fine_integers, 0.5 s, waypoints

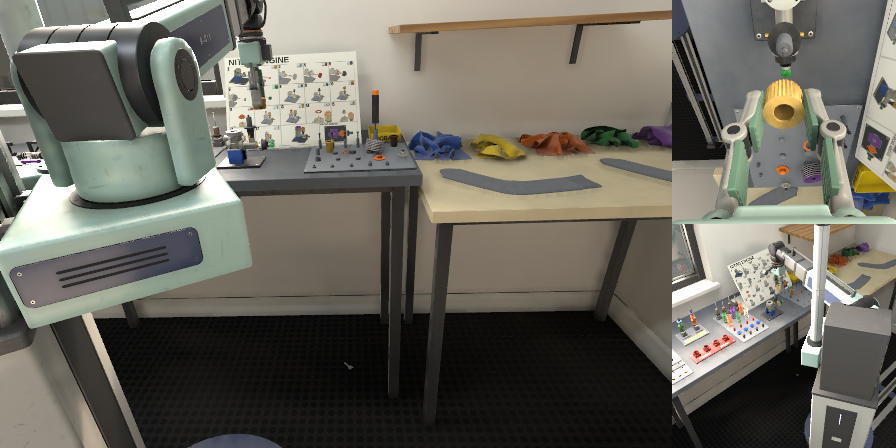R 355 487 1024, 1 0 -100, 48 88 0, 31. Base. Camera 68 -543 1161, 39 81 -44, 89 -45 -5
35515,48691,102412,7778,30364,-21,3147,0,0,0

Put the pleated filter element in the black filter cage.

32638,50462,101427,7790,30425,8,2951,-1,0,0
